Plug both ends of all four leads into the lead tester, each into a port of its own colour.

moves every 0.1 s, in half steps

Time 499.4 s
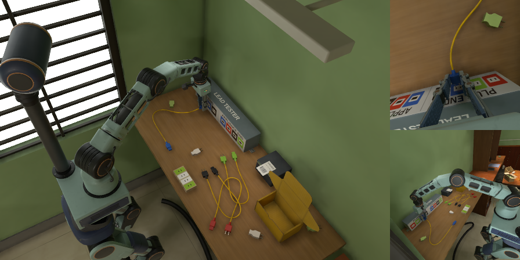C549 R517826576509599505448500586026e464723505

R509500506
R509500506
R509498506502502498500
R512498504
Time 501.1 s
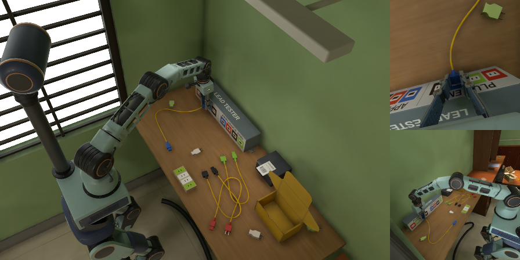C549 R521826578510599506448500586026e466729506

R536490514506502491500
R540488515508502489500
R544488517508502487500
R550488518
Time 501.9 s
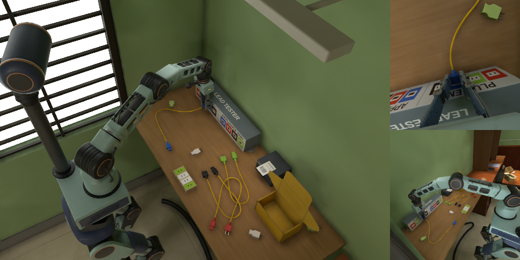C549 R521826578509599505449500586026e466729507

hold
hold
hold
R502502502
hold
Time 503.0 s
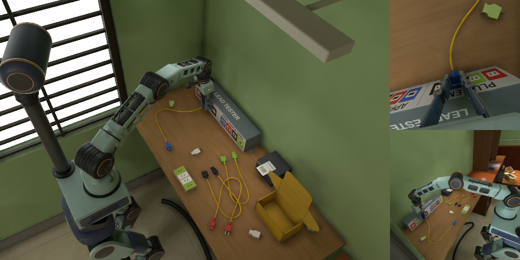C549 R521826578509599505449500586026e466729506

R500500500500500500518
hold
hold
hold
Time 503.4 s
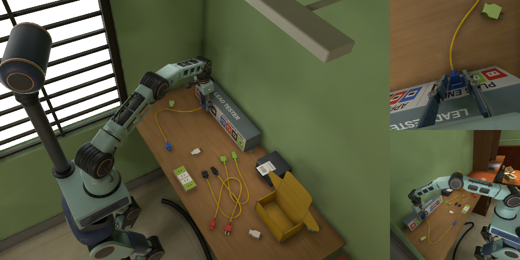C549 R521826578509599505449500586044e466729506

hold
R500498500
R498492500
R494478497500502500500
R487464490500506500500
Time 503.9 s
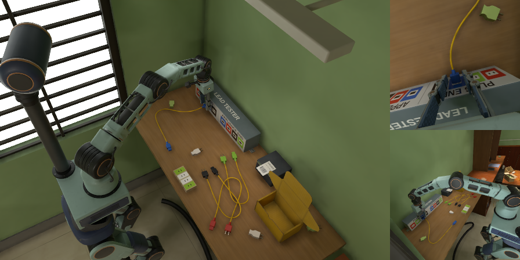C549 R520824578509599505449500586044e465727506

R475456478500518502500
R464456462500532502500
R450464443498544502500
R437474427498556502500
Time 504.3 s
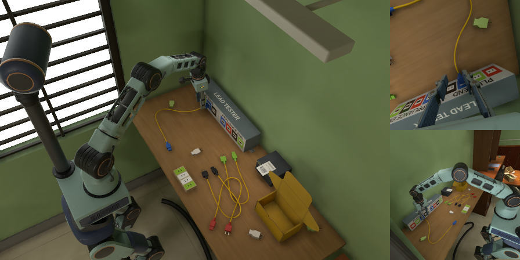C549 R513815570509600503469500595044e459711502

R430486420498566502500
R431492416498570502500
R433498414498572502500
R435500414498572502500
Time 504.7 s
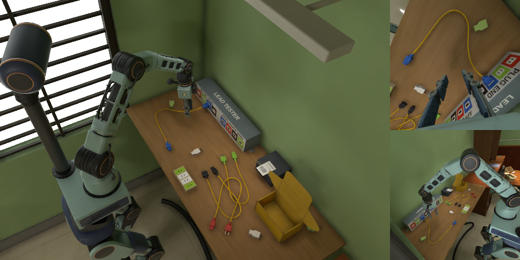C549 R497813552509600499521499598044e445695495

R437502417498572502500
R438504417496572501500
R437510413496572501500
R439516411496568501500
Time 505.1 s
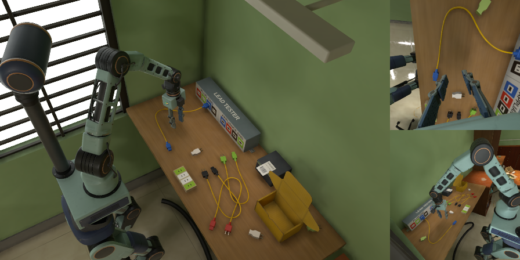C549 R484814533507600494569500573044e434686489

R448528421498560500500
R460540437498550500500
R471548455496538499500
R484552473498524500500
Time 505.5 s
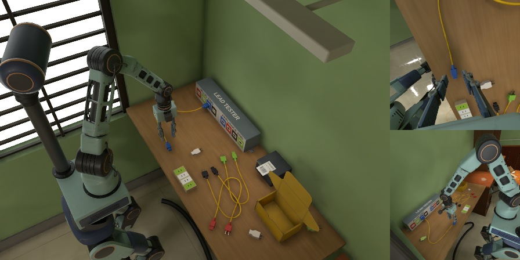C549 R474822519504599491591500541044e430684488

R494542487
R501526496500502502500
R500514500
R500508500500500500500
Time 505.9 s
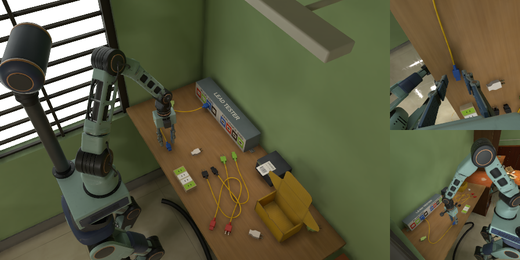C549 R473828517503599490593501537044e432687491

hold
R500500500
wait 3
R502504502
R503506505
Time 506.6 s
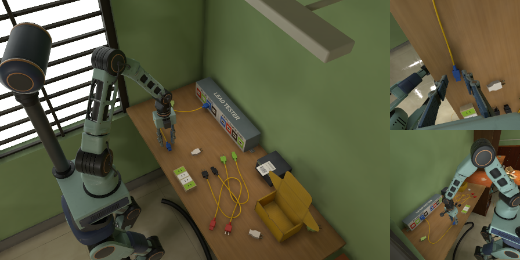C549 R474829517503599490593500537044e432688492

R503508507
R503508505
R503508505
R503508505
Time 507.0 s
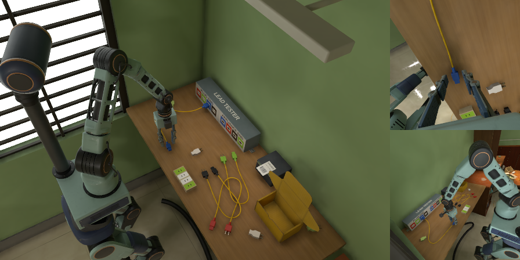C549 R474831519503599490593500537044e433689493

R502508502
R500510500
R500512500
R500512500
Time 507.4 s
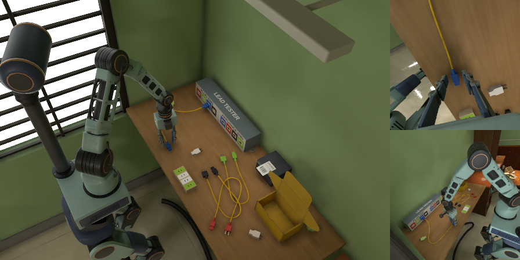C549 R474833519503599490593500537044e433691495

R500510500
R500508500
R500506500498500500500
R500506500
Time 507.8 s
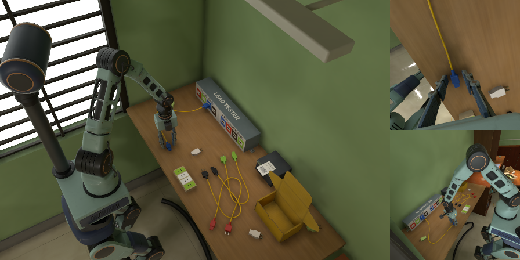C549 R475835519503599490593501537044e434692496

R500506500
R500506500
R500500500
hold
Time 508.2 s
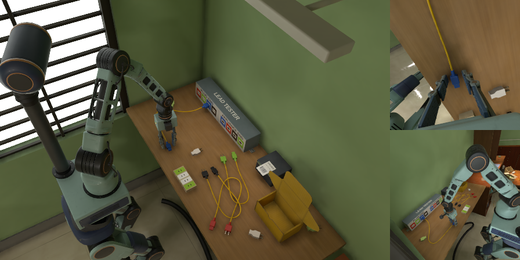C549 R475835519504599490593500537044e434692496

hold
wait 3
R500500500500500500460
R500500500500500500460
R500500500500500500460
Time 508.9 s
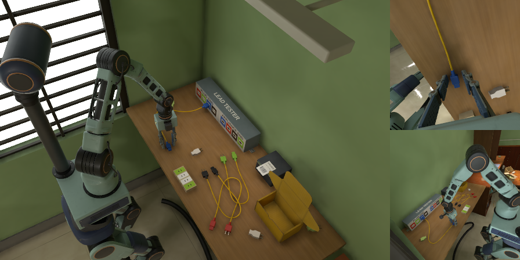C549 R475835519504599490593500537037e434692496

R500500500500500500463
hold
hold
hold
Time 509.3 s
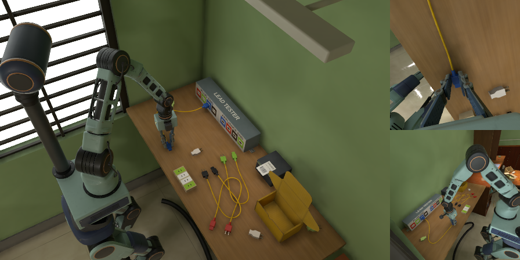C549 R475835519504599490593500537021e434692496

hold
R500496500
R500488500
R506474503500494500500
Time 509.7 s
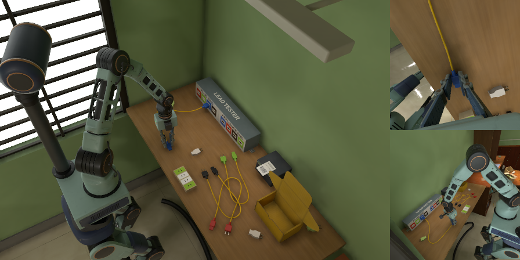C549 R475834519504599490593501537021e434692496

R517460507500484500500
R534450514500470500500
R555450521500452500500
R571456526500438500500
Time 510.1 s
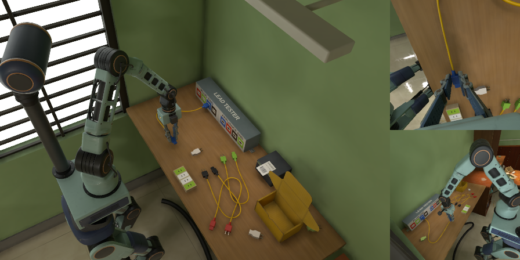C549 R482824522506599491582500557021e435688491

R578466529500430498500
R580472529500428498500
R578474529500428500500
R578478529500426500500
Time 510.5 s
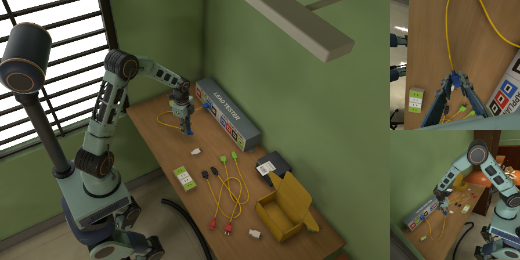C549 R499817528510599495541501591021e445688487

R578484529500426500500
R578492533500426500500
R577502537502428500500
R573514536502432500500
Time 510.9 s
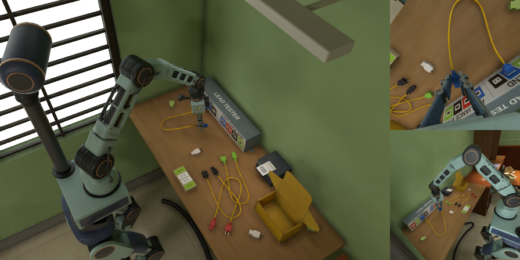C549 R516815535511599500487501599021e458694486

R567526535504440499500
R558534532504452499500
R544538527502466498500
R531534521500480500500
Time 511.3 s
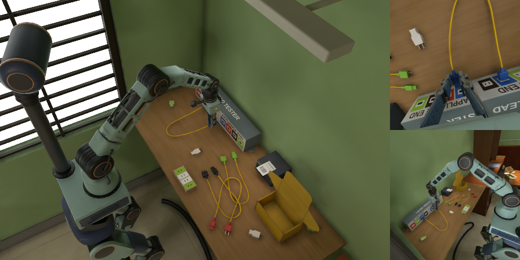C549 R529822542509599505452500588021e470705486

R518522513
R509510506502498498500
R504504503
hold
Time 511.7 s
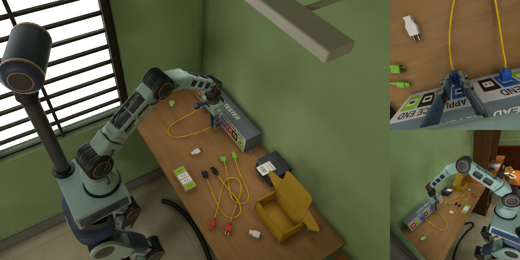C549 R532826544510599506448500586021e473709487

hold
R502500500
hold
hold
hold
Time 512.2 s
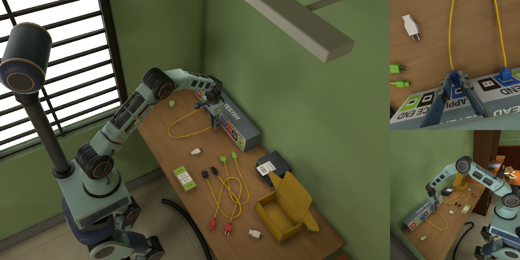C549 R532826544510599506448500586021e473709487

R504500503
R509502506498500502500
R513502508
R513502508
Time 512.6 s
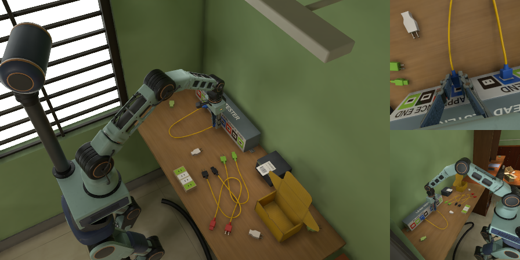C549 R534826545509599505448500586021e474711488

R511500508
R509500506
R509500506
R509500506
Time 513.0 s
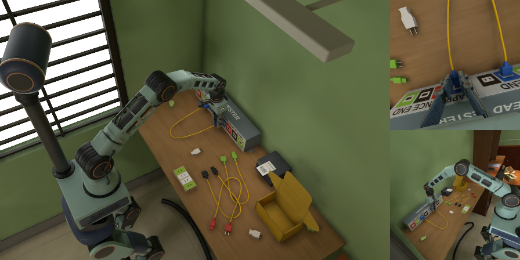C549 R536826546508600505449500586021e475714489

R511498506500500498500
R513500506503500496500
R512500504
hold
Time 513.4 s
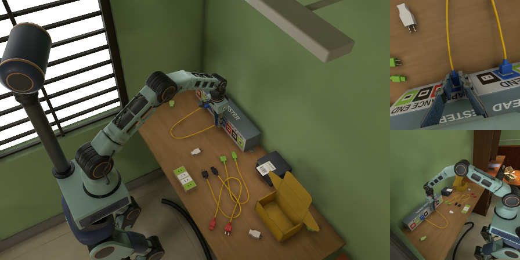C549 R537826547509599506448500586021e475714489

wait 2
R508498503
R511498506
R515496508503500496500
R519496509503500494500
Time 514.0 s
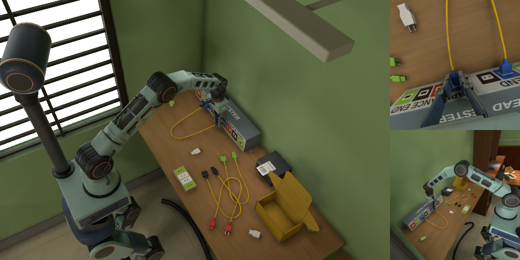C549 R537826547509599505448500586021e476715490

R522494512
R526494512505500493500
R530494515
R528492515506500491500
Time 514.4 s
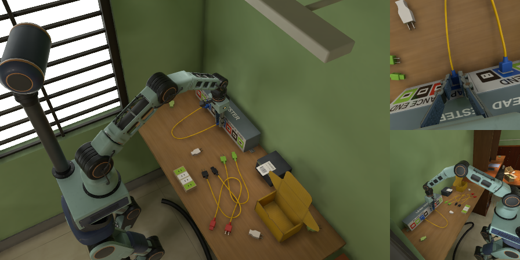C549 R538826548509599506448500585021e476716490

R530490515
R536490518506502491500
R540488519
R543488521508502489500
